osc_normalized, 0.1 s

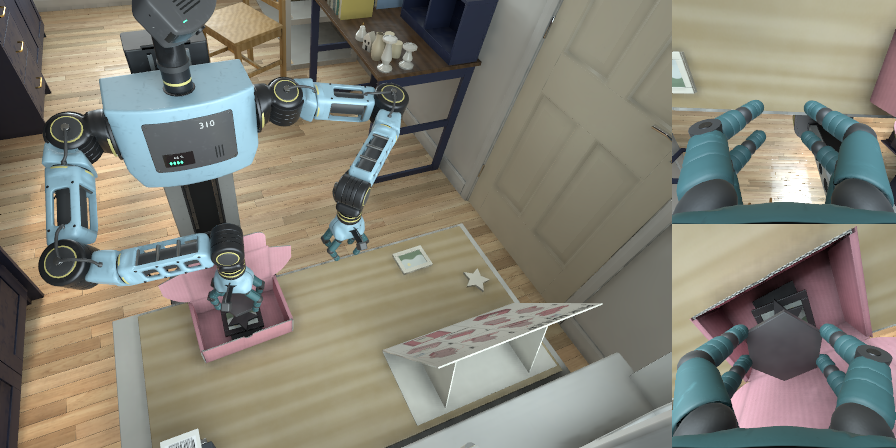R 408 2 140, 0 0 -100, -41 -91 0, 70, tips 19 -43 131, 19 44 132, -19 44 132, -19 -44 132. L 363 300 149, 0 0 -100, 0 -100 0, 39, tips 19 27 131, 19 -28 131, -19 -28 131, -19 27 131. Base. Camera 931 -46 1051, -56 31 -77, 40 91 8

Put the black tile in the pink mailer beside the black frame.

[0.002, 0.004, -0.037, -0.001, 0.001, 0.104, 0.03, 0.001, 0.028, -0.006, 0.000, -0.038, -0.012, 0.000, -0.038, -0.013, 0.000, 0.037, -0.012, -0.009, -0.036, 0.041, -0.059, 0.062, 0.097, 0.46, 0.000, -0.016, 0.000, 0.000, 0.016, 0.000, 0.000, 0.015, 0.000, 0.000, -0.014, 0.003, 0.000, 0.000, 0.000]
